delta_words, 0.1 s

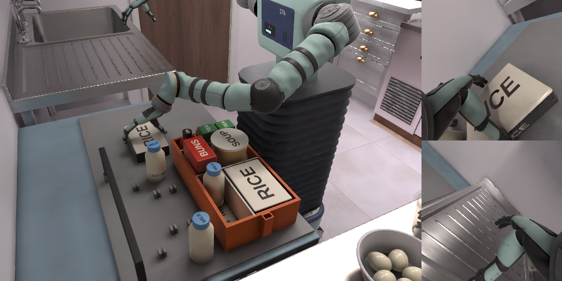R -295 400 1388, 0 100 -1, -94 0 -34, 81, tips 13 -22 96, 18 101 97, 3 101 98. L -207 610 855, -5 100 -2, 90 5 42, 81, tips 12 25 94, 17 -104 95, 3 -105 96. Base. Camera 649, 0 59 81, 100 0 0

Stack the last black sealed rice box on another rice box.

R right 0t500501501i500500499m500500500 L right 1 near 1t500499501i500501501m500502501 B500500500
